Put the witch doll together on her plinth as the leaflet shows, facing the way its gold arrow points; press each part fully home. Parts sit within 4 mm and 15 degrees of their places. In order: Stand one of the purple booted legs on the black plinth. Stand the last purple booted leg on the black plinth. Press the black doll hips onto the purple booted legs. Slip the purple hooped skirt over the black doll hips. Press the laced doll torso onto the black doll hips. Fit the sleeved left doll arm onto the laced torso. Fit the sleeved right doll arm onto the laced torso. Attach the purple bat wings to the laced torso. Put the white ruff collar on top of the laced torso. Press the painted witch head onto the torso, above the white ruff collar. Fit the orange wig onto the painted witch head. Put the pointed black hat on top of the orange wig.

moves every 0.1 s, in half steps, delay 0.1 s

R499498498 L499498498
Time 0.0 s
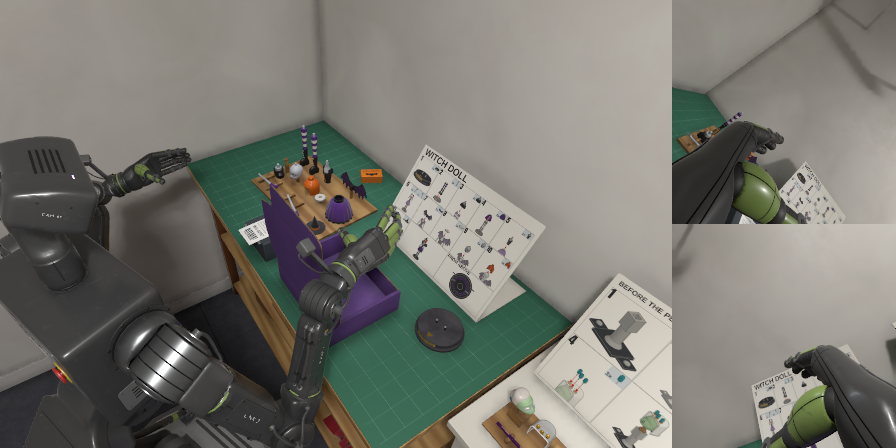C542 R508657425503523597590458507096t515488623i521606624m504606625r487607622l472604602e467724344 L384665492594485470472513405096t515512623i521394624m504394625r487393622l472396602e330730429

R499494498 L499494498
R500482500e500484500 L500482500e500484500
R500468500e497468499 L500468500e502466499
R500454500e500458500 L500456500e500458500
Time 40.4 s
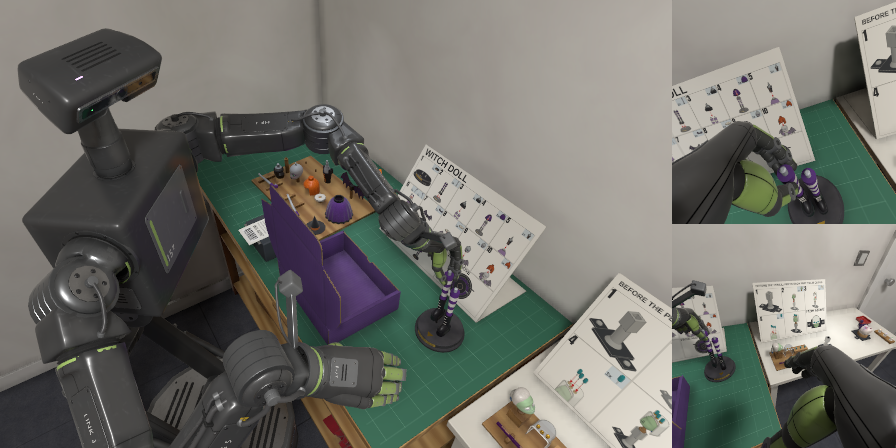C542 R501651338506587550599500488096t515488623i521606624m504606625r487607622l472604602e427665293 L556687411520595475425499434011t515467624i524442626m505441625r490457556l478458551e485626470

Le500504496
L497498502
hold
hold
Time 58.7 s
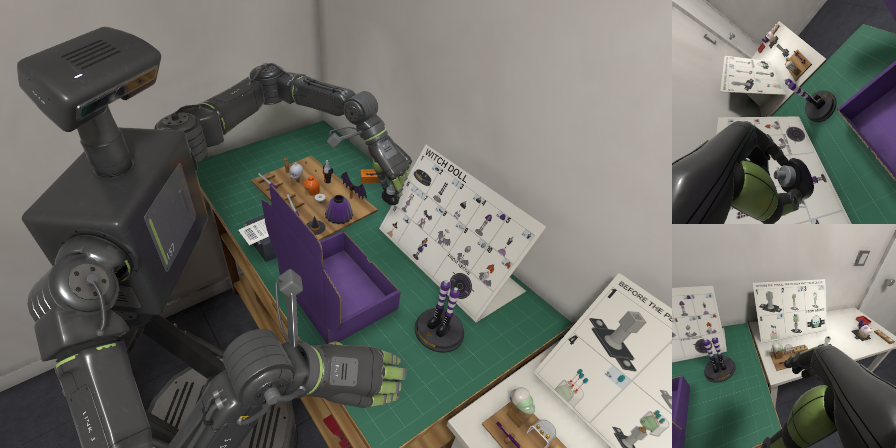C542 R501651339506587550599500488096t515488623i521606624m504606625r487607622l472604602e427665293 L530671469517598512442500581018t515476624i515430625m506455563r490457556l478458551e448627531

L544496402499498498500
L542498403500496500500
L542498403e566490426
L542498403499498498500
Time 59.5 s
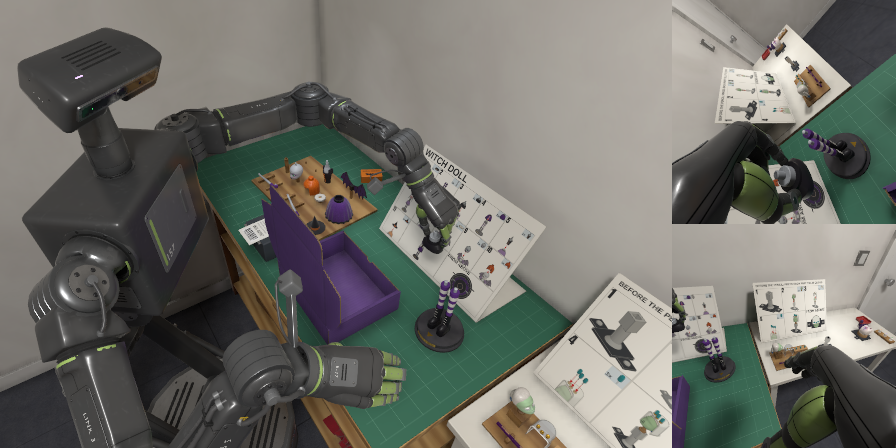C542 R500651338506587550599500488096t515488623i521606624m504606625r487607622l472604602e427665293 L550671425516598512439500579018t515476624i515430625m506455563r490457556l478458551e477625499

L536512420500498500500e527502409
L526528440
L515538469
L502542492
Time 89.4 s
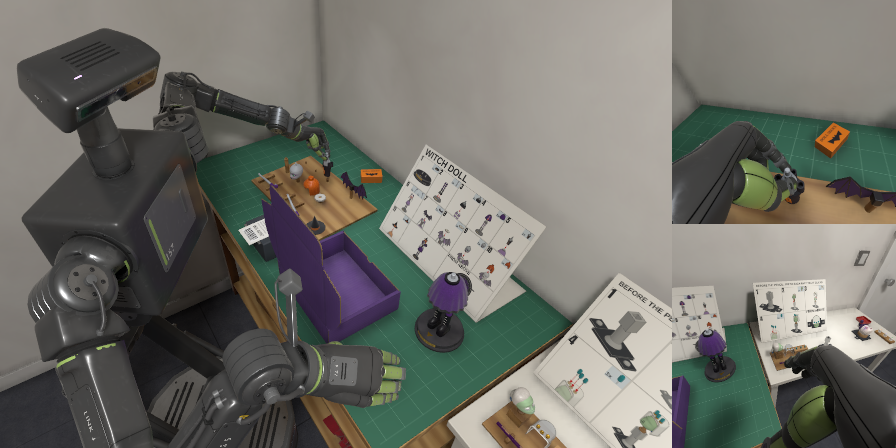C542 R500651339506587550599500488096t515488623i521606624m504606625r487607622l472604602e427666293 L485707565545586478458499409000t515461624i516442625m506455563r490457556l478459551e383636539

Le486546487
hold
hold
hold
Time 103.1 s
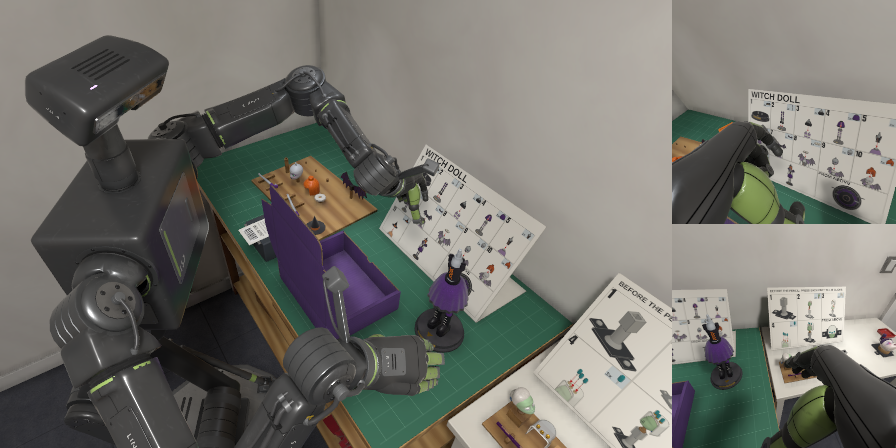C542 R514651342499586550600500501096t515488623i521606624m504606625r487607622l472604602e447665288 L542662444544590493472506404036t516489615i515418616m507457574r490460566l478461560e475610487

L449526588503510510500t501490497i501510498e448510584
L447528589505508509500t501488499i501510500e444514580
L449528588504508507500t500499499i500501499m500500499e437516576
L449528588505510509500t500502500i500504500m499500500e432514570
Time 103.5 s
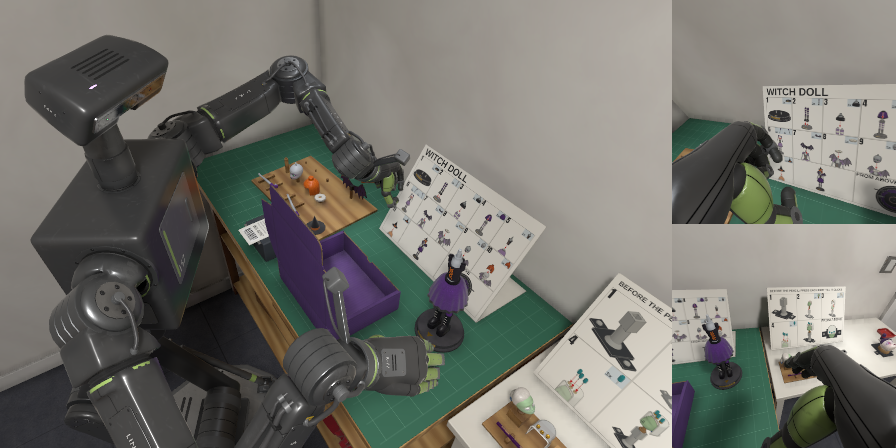C542 R514651342499586550600500501096t515488623i521606624m504606625r487607622l472604602e447665288 L530669463538592493465507407016t517475607i517432608m507457574r490460566l478461560e464612506

L448526587505510509500t501500500i500501500
L448526587504510507500t500501500i501505499m500500499r500500499l501500499
L445528586502510508500t500498500i500502500m500500501r499500500l501500500
L444528584503508510500i500501500m500500501
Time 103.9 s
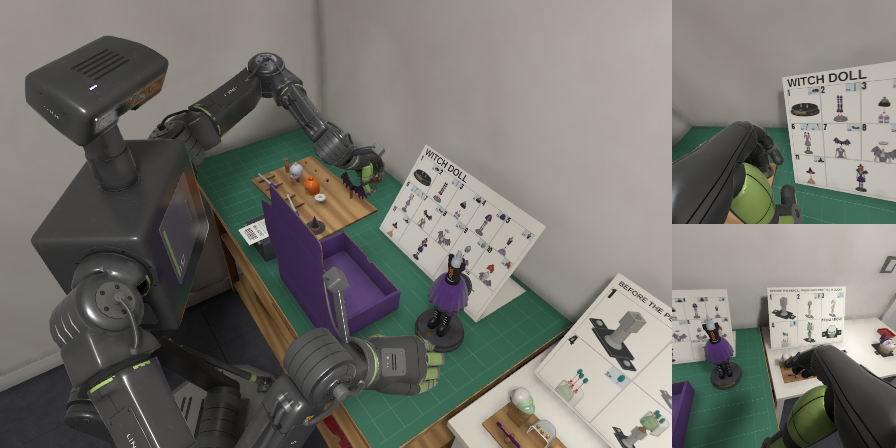C542 R514651342499586550600500501096t515488623i521606624m504606625r487607622l472604602e447665288 L519675482532595493457507410015t517475606i518434607m506457574r490460566l479461559e447616521

L441528583505508509500t500495499i500503499m500500499r500500499l500500499
L439528580504510507500t500499500i500501500m500499500r500500501l500500501
L435528576504510507500t501497499i501503499m500500499r500500499l500500499
L431528573504510507500t501498501i500499501m500500501r500500501l500500501
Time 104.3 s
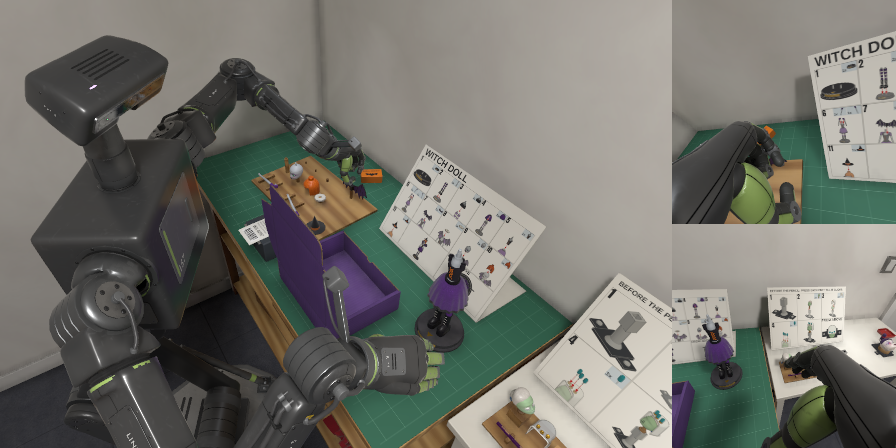C542 R514651343499587550600500501096t515488623i521606624m504606625r487607622l472604602e447665288 L506682500525597493450506413011t517472606i518437607m506457573r490460565l479461559e424624532

L427528571504510507500t500498500i500501500r500499500l500500499
L425528567505510509500i499498501r500500501l500500501
L423528564505508509500e388540489
L423526564504508507500e390540479
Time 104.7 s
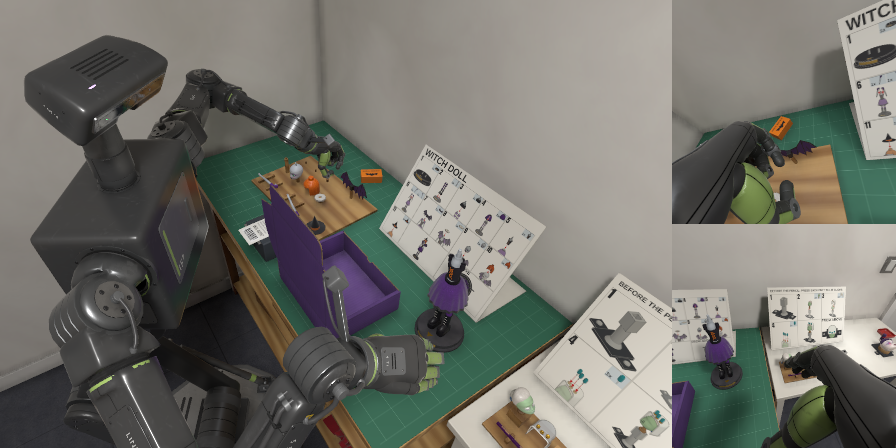C542 R514651343499587550600500501096t515488623i521606624m504606625r487607622l472604602e447665288 L490689516519598494443506418008t517470606i518437607m506457574r490460566l478461559e399632534

L422528562504510507500
L420528561505510509500
L420526561504510507500
L421526560504510507500
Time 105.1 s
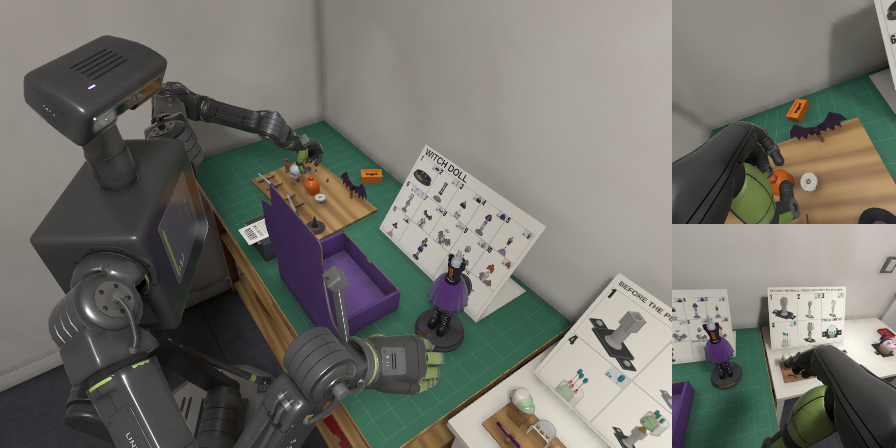C542 R514651343499587550600500501096t515488623i521606624m504606625r487607622l472604602e447665288 L473696530512599496437505422009t517470606i518435608m506457574r490460566l478461560e376638528

L422528562505510509500e432494465
L422528562505510509500
L422528562504510507500
L421528560504510507500
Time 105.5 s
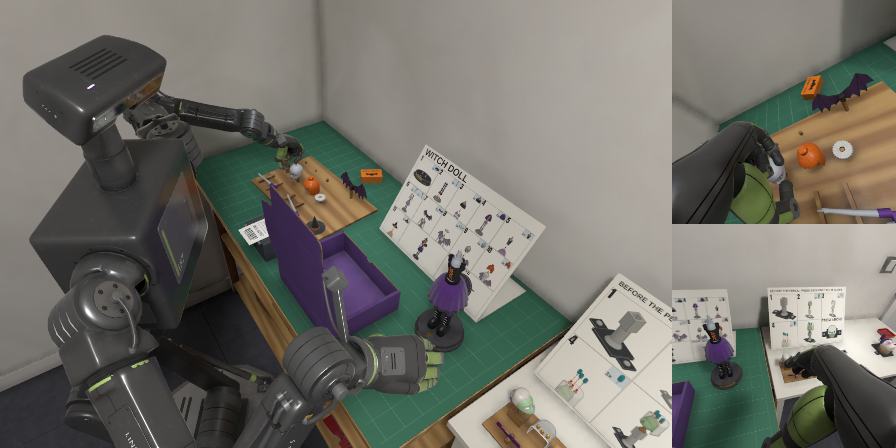C542 R514651343499587550600500501096t515488623i521606624m504606625r487607622l472604602e447665288 L455703544506600498431503427009t517470606i518435608m506457574r490460566l478461560e361636520

L421528560504508507500e474468482
L423528559502508508500e485470490
L434538553502508508500
L447546541503508505500
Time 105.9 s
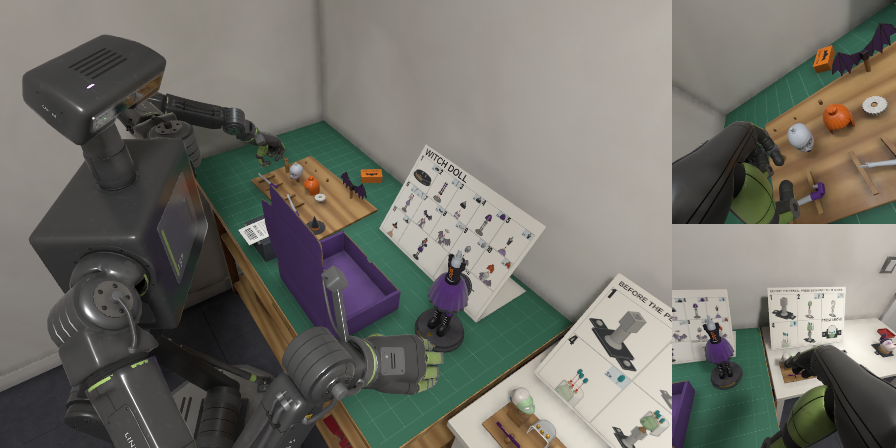C542 R514651343500587550600500501096t515488623i521606624m504606625r487607622l472604602e447665288 L438709558501600500426500432009t517470606i518435608m506457574r490460566l478461560e355629516

L470550524
L489548509
L498528501501500502500
hold
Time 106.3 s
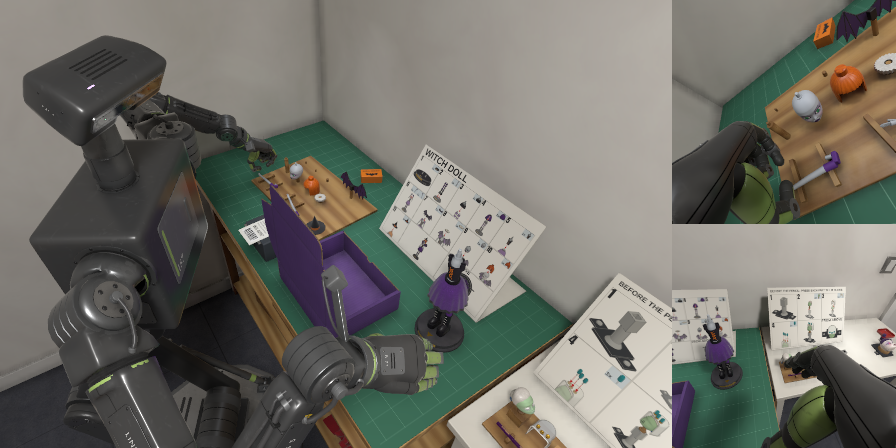C542 R514651343499587550600500501096t515488623i521606624m504606625r487607622l472604602e447665288 L430721564498600501424499435009t517470606i517435608m506457574r490460566l478461560e357629518

L501498497
hold
hold
hold
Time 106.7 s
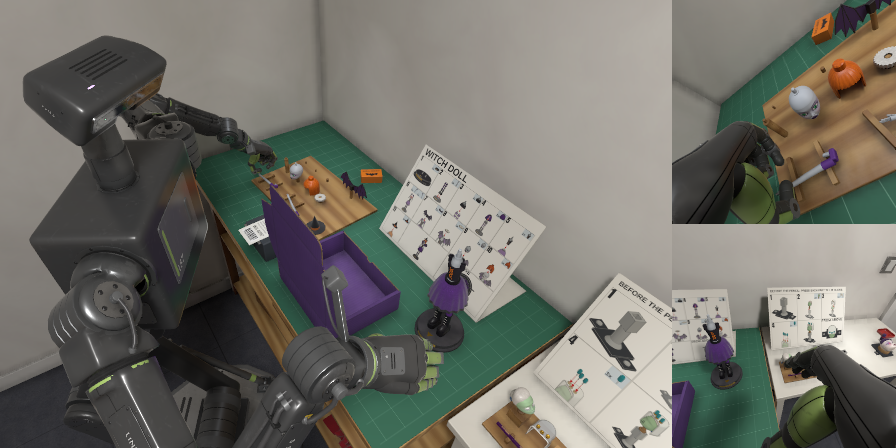C542 R514651343499587550600500501096t515488623i521606624m504606625r487607622l472604602e447665288 L430722564498600501424499435009t517470606i518435608m506457574r490460566l478461560e357630518

L501498497
L504498495
hold
hold
L499500498
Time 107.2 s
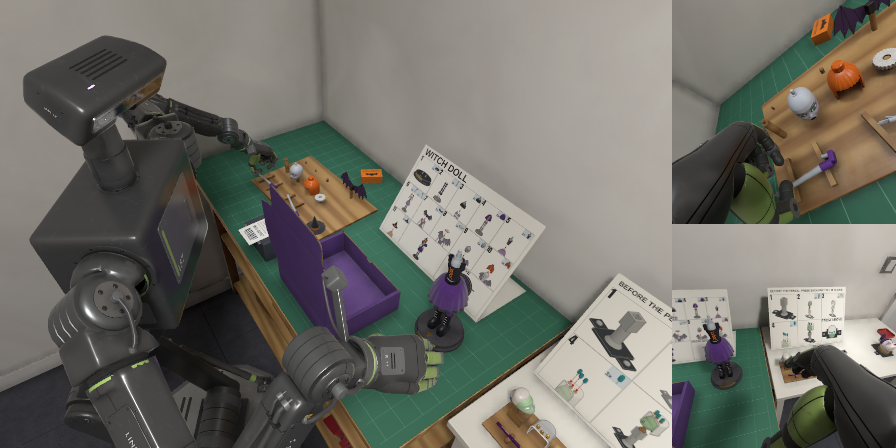C542 R514651343499587550600500501096t515488623i521606624m504606625r487607622l472604602e447665288 L431722563498600501424499435009t517470606i517435608m506457574r490460566l478461560e357631518

L499516498499500498500
L500534500498500497500
L500540500495500496500
L499538498495500496500
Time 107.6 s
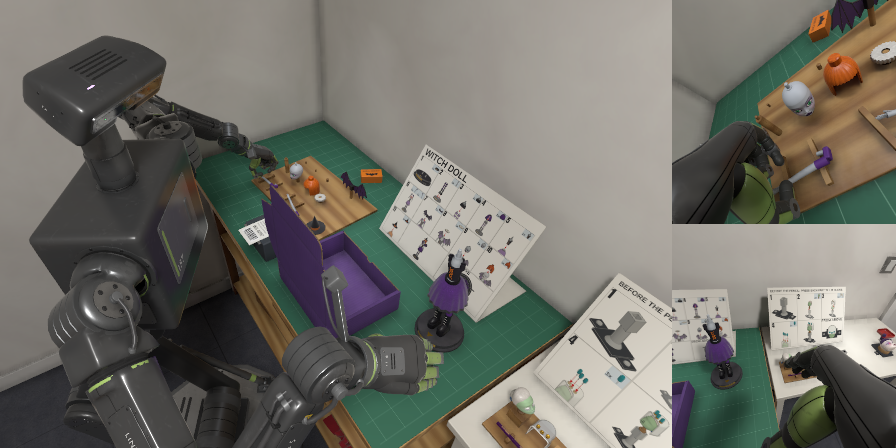C542 R514651343499587550600500501096t515488623i521606624m504606625r487607622l472604602e447665288 L431727563499600500424499435009t517470606i517435608m506457574r490460566l478461560e358633518

L499528498
L499518498
hold
L499500498
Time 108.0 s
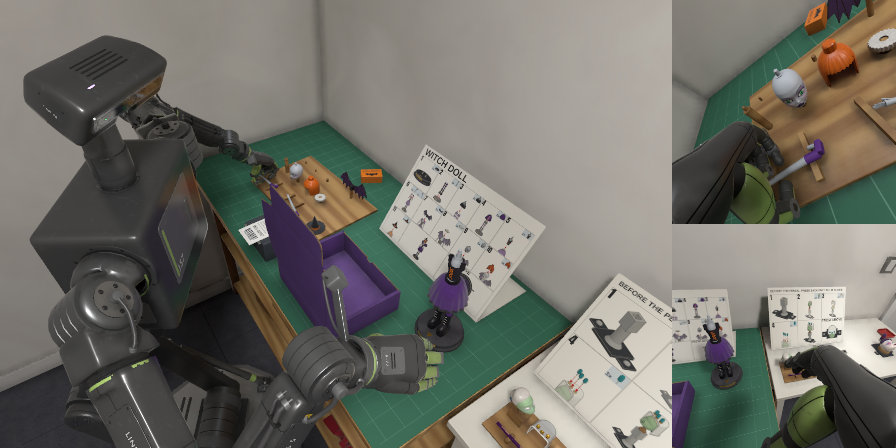C542 R514651343499587550600500501096t515488623i521606624m504606625r487607622l472604602e447665288 L431733563501600498424500435009t517470606i518435608m506457574r490460566l478461560e360636520

hold
Lt500496500i500505500
L500498500
Li501505500
Lt501498501i501505500
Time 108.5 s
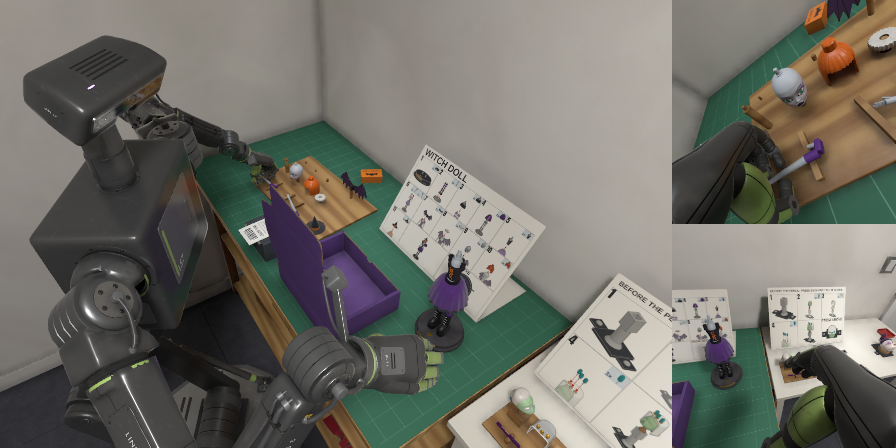C542 R514651343499587550600500501096t515488623i521606624m504606625r487607622l472604602e447665288 L431733563501600498424500435004t517467606i518439608m506457574r490460566l478461560e360637520

Li500505500
Lt500502500i500505500
Lt500503500i501505500
Lt499500499i500501499
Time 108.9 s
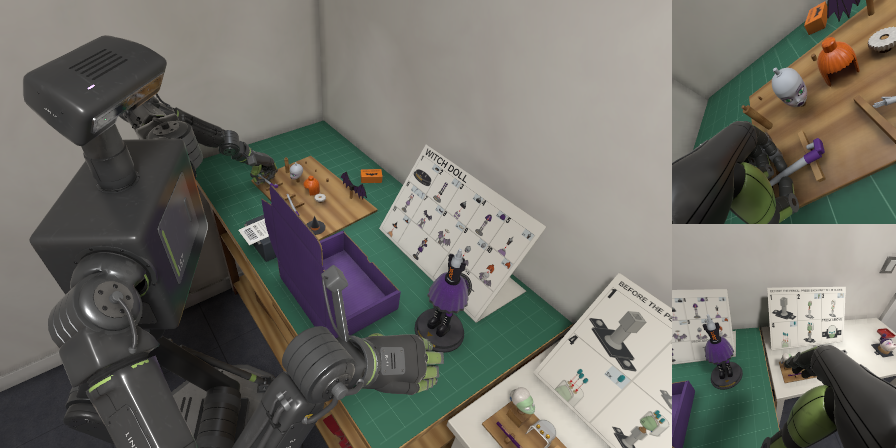C542 R514651343499587550600500501096t515488623i521606624m504606625r487607622l472604602e447665288 L431733563501600498424500435001t518467607i519445608m506457574r490460566l478461560e361637520

Lt500496499i500503498m500500499r500499498l501500499
Lt500494498i500503498m500500497r500500497l501500497
Lr500500497
Li501504498m500500497r500500497l501500497
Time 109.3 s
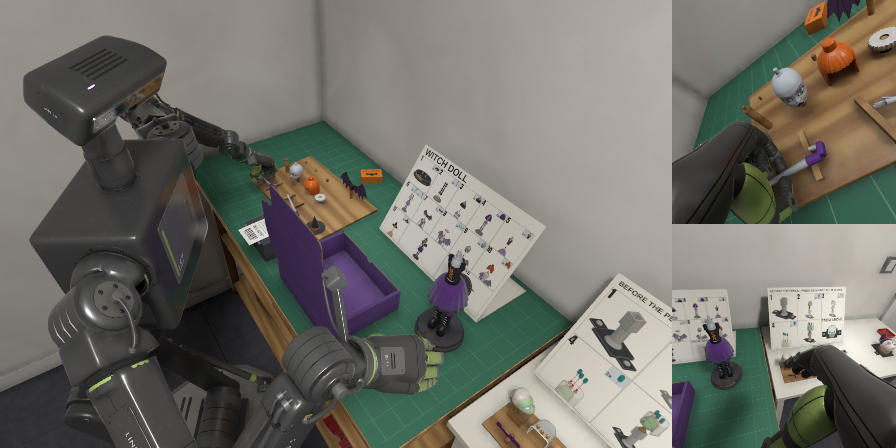C542 R514651343499587550600500501096t515488623i521606624m504606625r487607622l472604602e447665288 L431733563501600498424500435000t517465606i519446608m506457572r490460564l479461558e361637520

L499492498m500500497r500500497
L499484498m500500497r500500497l500500498
L499478498m500500497r500500497l500500498
L501476497e497486499
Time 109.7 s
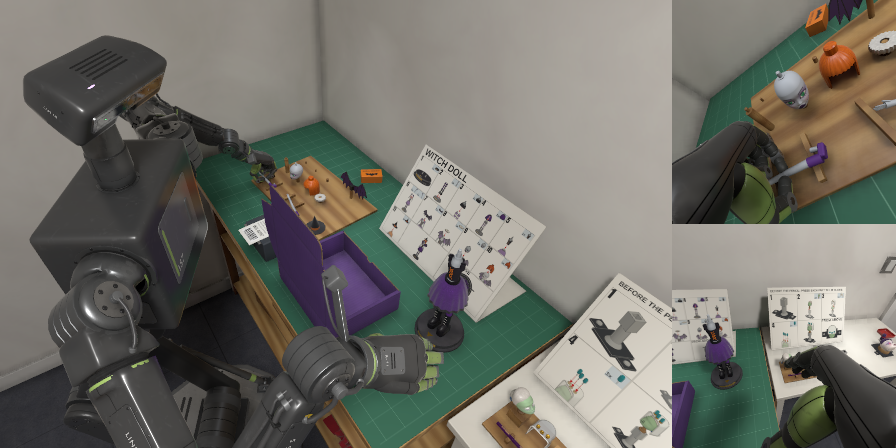C542 R514651343499587550600500501096t515488623i521606624m504606625r487607622l472604602e447665288 L431731563501600498424500435000t517465606i519447608m506457568r490460561l479461555e360636520

L501476497m500500497r500499498l500499498e497486499
L500474500e497484499
L499474498e497484499
L501474497m500499499r500499499l500499499e497482499
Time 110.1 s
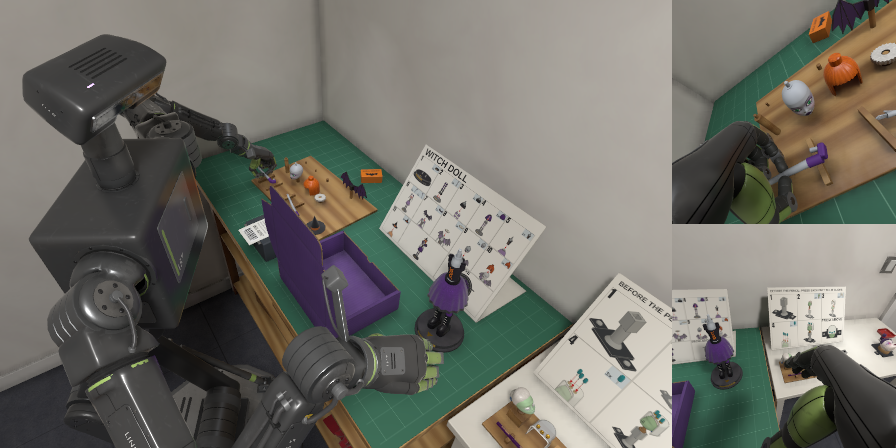C542 R514651343499587550600500501096t515488623i521606624m504606625r487607622l472604602e447665288 L431726564501600498424500435000t517465606i519447608m506457565r490459558l478460553e359632519

L501482497e501484502
L501490497e500494500
L502496499500502500500
L500498500
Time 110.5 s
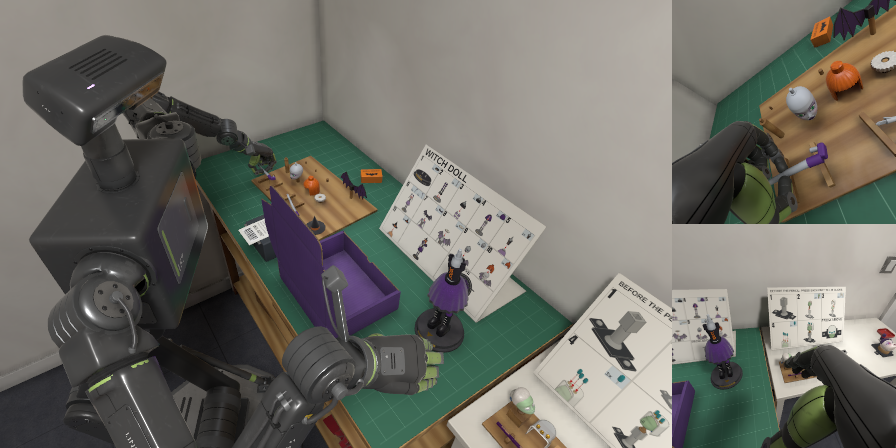C542 R514651343499587550600500501096t515488623i521606624m504606625r487607622l472604602e447665288 L431723563501600498424500435000t517465606i519447608m506456565r490459558l478459552e359629519

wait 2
Rm500499500
Ri498500500m500485500r500492501l500499501
Ri496500500m500453485r500462496l502480507
Ri495500500m501445465r502438471l505448498
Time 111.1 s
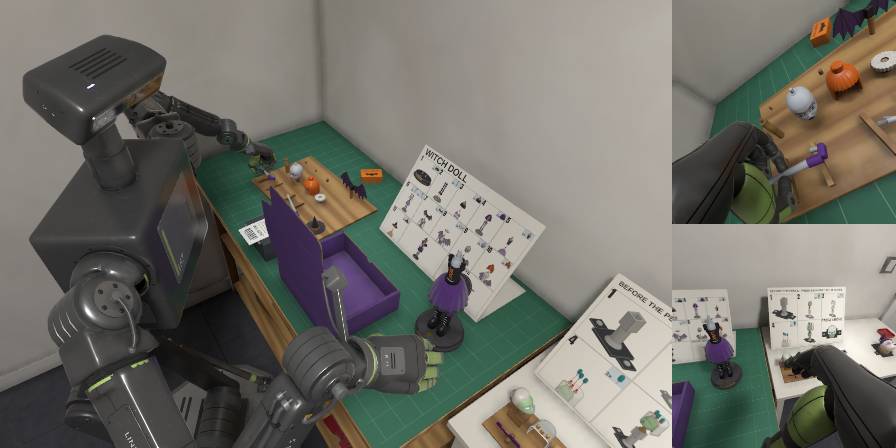C542 R514651343499587550600500501096t515488623i521606624m504602625r487605622l472604602e447665288 L431723563501600498423499436000t517465606i519447608m506456565r490459558l478459552e359629519

Rm502460454r502448450l507438471
Ri498500500m502484465r503476452l505460452
Rr501496474
Rl500502486
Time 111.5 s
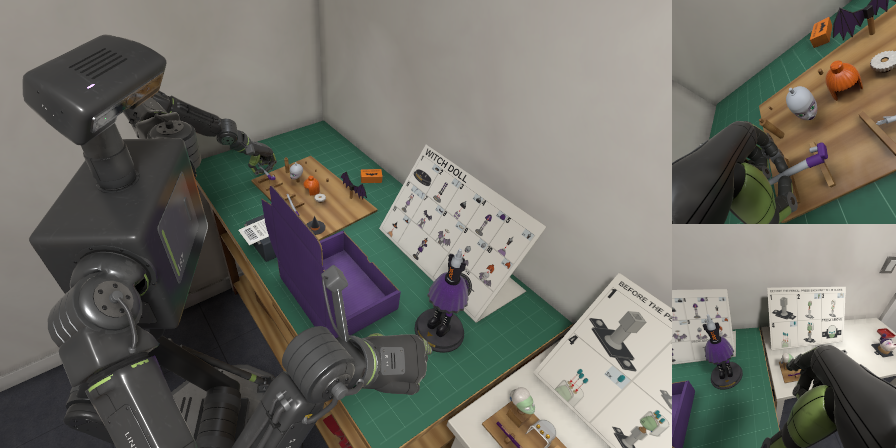C542 R514651343499587550600500501072t515488623i516604624m506545580r490540575l479538577e447665288 L431723563501600498423499436000t517465606i519447608m506456565r490459558l478459552e359629519

Rr500500498l501500498
R505498509502504503500t500511501i500489501r500500499l500500497 L513492490499500498500
R514494529507510508500l500500497 L534482474497500495500
R522492547510516513500t500514501i500486501 L556470462496502493500
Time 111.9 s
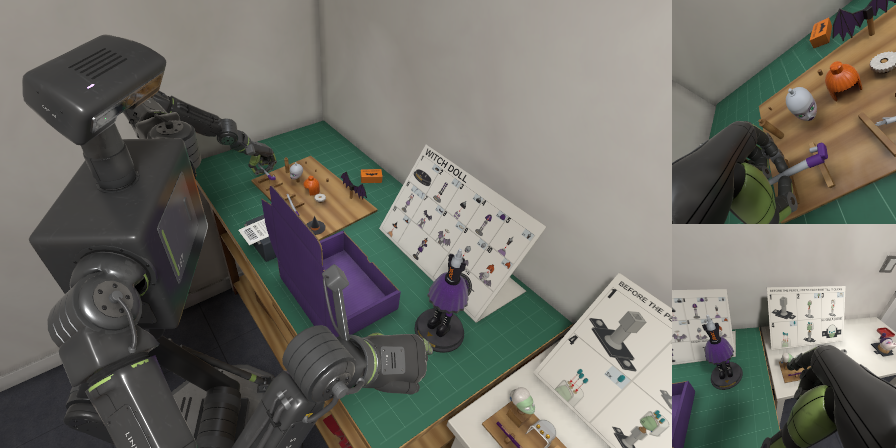C542 R514651344499586551600501500068t515491624i515602625m506544575r490540567l479538562e448665289 L432723563501600498423500436000t517465606i519447608m506456565r490459558l478459552e359629519

R528492562512520518500t500512500i500487500 L573464450493504492500e503522501
R532490569514524522500t500513500i500487500 L583462444492504491500e510524506
R532488569514524522500t500512500i500488500e555478545 L583460444493504488500e518522511
R531488568513524520500t500511500i500488500e548472537 L582458442493504488500e524520514
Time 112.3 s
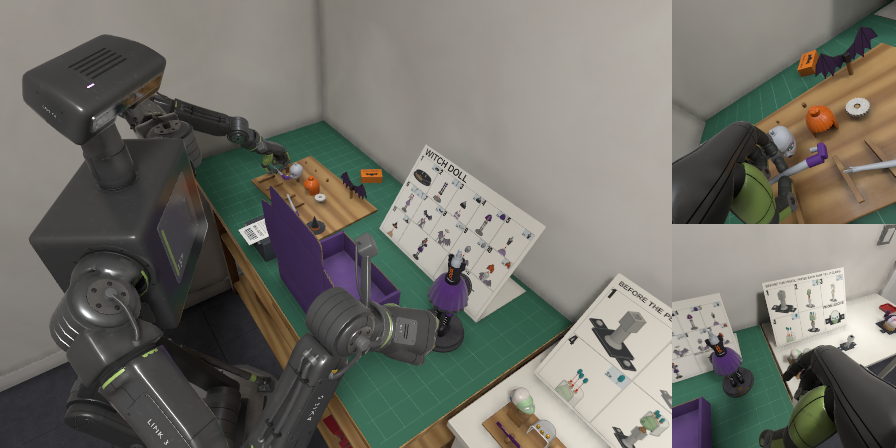C542 R520649357496581558598515486041t515508624i515583625m506544574r490540566l478539560e459663298 L447716553507600494422502437000t517465606i519447608m506456565r490459558l478459552e360633520

R527488565513524520500t500510500i500488500e545474544 L581458441493504488500e530518517
R527488565514524522500t500509500i500495500e541470541 L582458442494506490500e537518521
R527488565515524519500t500508500i500495500e538470543 L582460442492504491500
R527490565515524519500t500504499i500493499m500500499r500500499 L581460443491504489500
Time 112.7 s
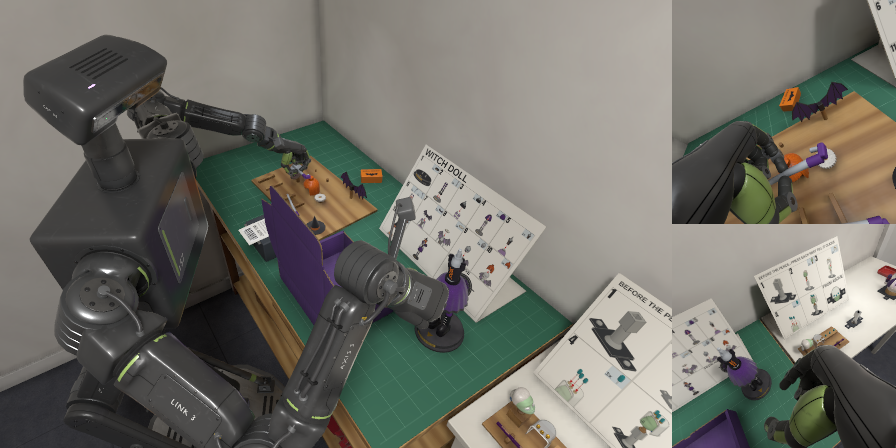C542 R527646373495574567590532471021t515521625i516570625m506544574r490540566l478539560e470657307 L466707540515598488420505440000t517465606i519447608m506456565r490459558l478459552e366638523

R527490565514524522500t502519494i503476493m500500497r500500497l500501498 L580460442493504488500
R525490566514524522500t500506499i500495499m500499500r500500499l501500500e533470550 L579460440493504488500
R525488566513524520500t501517495i502487495m500500498r500500498l501500498e528466546 L577458436493504488500
R524486564513526520500t499491503i498513504m500500502r500500502l500500501e526472559 L573456434494504490500t501496499r499499500
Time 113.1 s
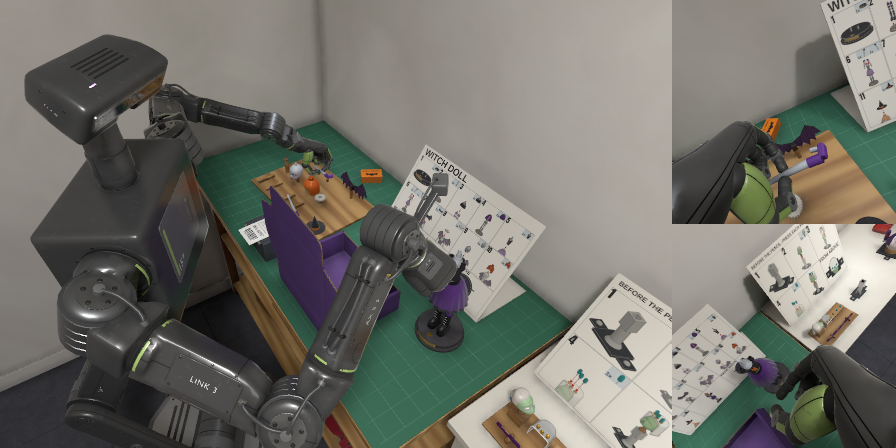C542 R534644390497565576575552458000t516534622i517556623m506543573r490540565l479539559e479649322 L487697526524595482419509442000t517465606i519447608m506456565r490459558l478459552e382639530

R525486566515526519500i498512503l500500501e524474562 L572458432494504490500
R526488568515524519500e521464555 L570460429493504488500e579468518
R527490569513524520500e517452548 L564460425493504488500e579460515
R524490571513522520500t500499500e515448547 L560460418491506489500
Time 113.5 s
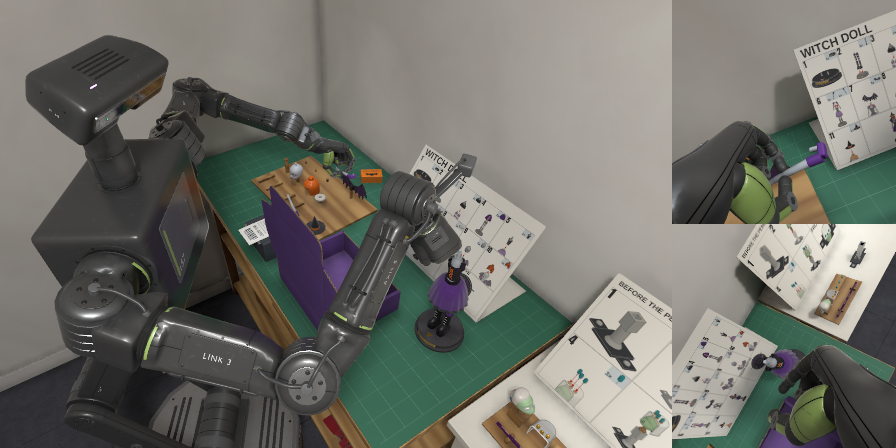C542 R540642404502558581559565452013t515527624i515566625m507544574r490540566l479539560e482644332 L501690513530593477418513444000t518465606i519447608m506456565r490458558l478459552e394635533

R522494572512520518500e510454551 L559458417491504489500
R518502565510516513500e507468553 L554460417493504488500
R511512553506510506500 L552460413494504490500
R503514535 L550460413494504490500
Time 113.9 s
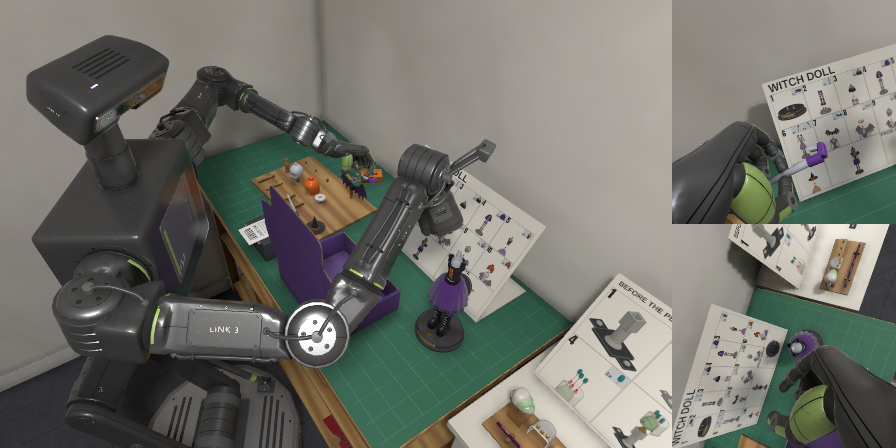C542 R545641420508552585542576450014t515527624i515567625m507544575r490540566l479539560e485635343 L515681495537588471418517446000t518465606i519447608m506456565r489458558l478459552e411628534

L551460412493504488500
L551460412491504489500
L550460413492504491500
L551460414493504488500
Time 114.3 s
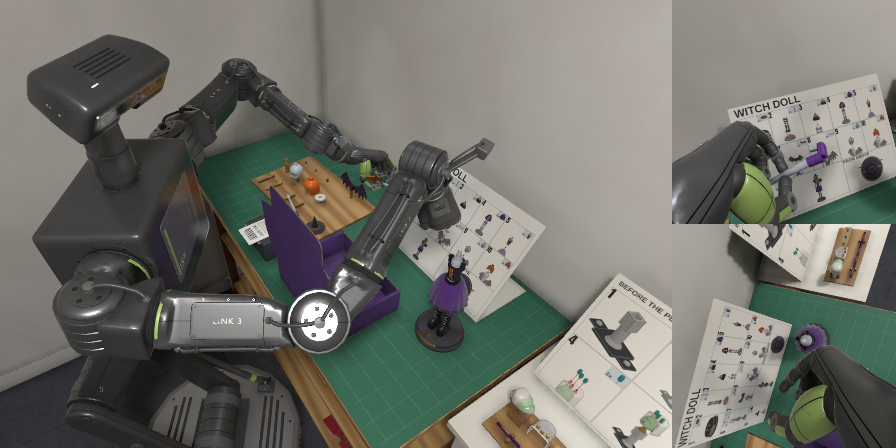C542 R546643425509551586541577450014t515527624i515567625m507544575r490540566l479539560e485635346 L527673476543583465417520448000t518465606i519447608m506456565r489458558l478459552e430622530

L552460416493504488500e580478458
L552460416493504488500
L551460414494504490500
L544466423495504491500
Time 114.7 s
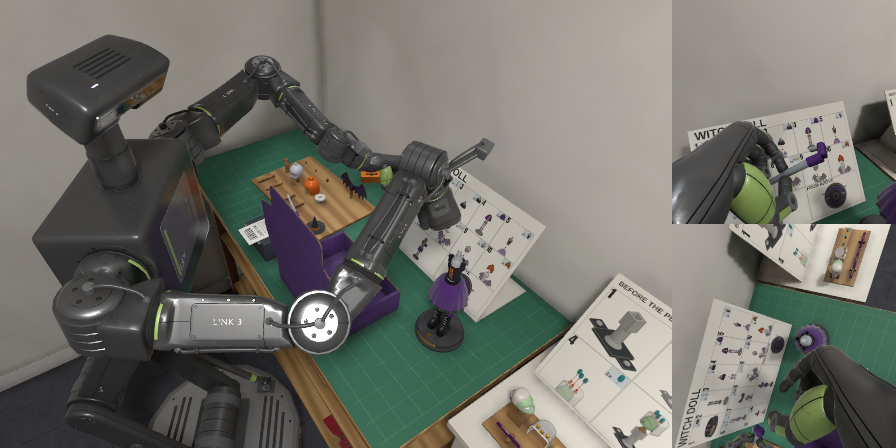C542 R546643425509551586541576450014t515527624i515567625m507544575r490540566l479539560e485635346 L539664457548577459418525449000t518465606i519447608m506456565r489458558l478459552e447618521

L534472438495502491500e548490459
L521480460496502493500
L506488483
L498496497
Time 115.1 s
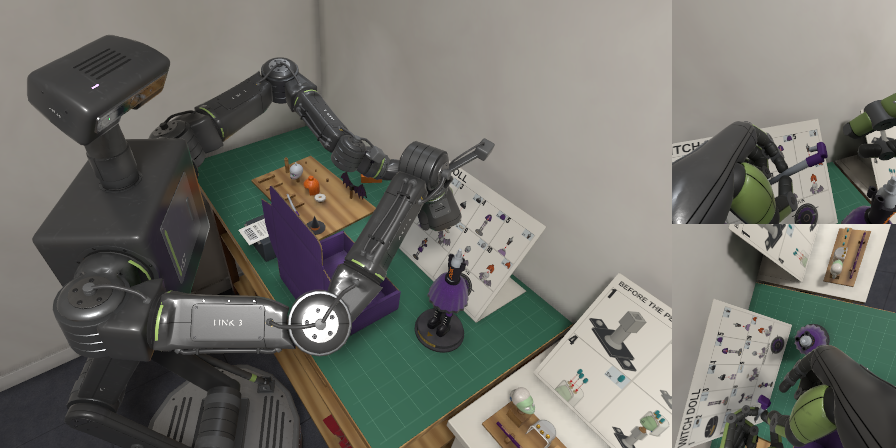C542 R546643425509551586541577450014t515527624i515567625m507544575r490540566l479539560e485635346 L548658443552573456418528450000t518465606i519447608m506456565r489458558l478459552e458616513

hold
hold
hold
hold
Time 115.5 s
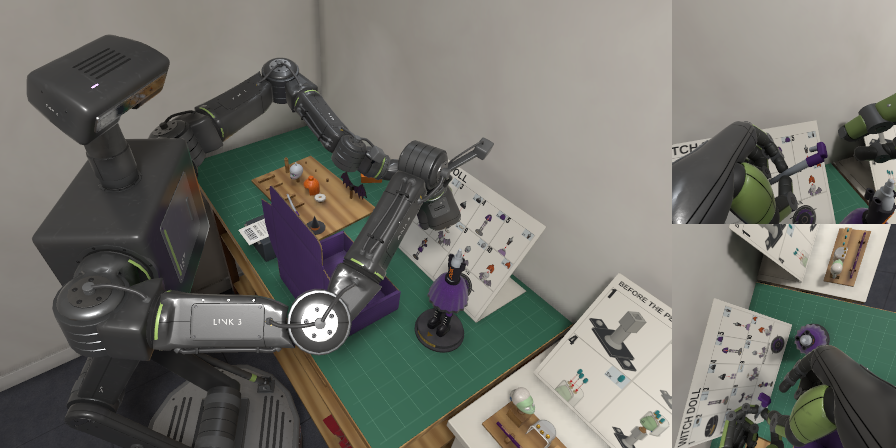C542 R546643425509551586541576450014t515527624i515567625m507544575r490540566l479539560e485635346 L548658443552573455418528450000t518465606i519447608m506456565r489458558l478459552e458616513

L496498497
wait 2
L496496497
hold
R498498497
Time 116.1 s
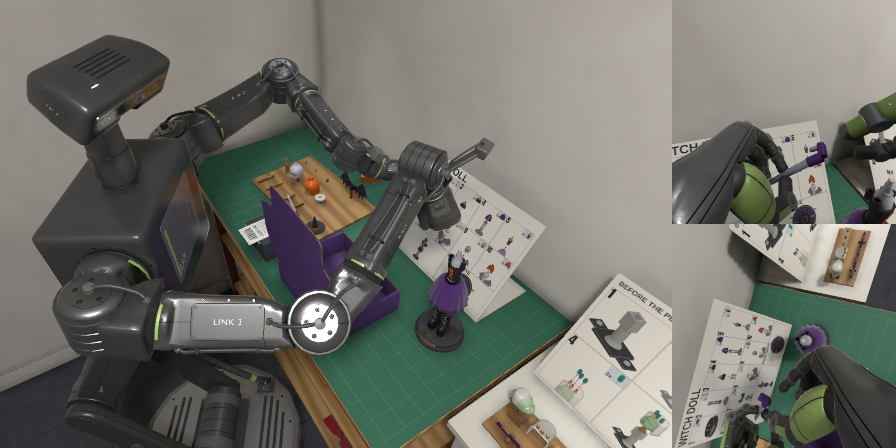C542 R546643425509551586541576450014t515527624i515567625m507544575r490540566l479539560e485635346 L548658443552573455418528450000t518465606i519447608m506456565r489458558l478459552e458616513

R502506503500496500500 Lt501496498i500503499
R506516510498492501500
R505520518
R504516519500498500500
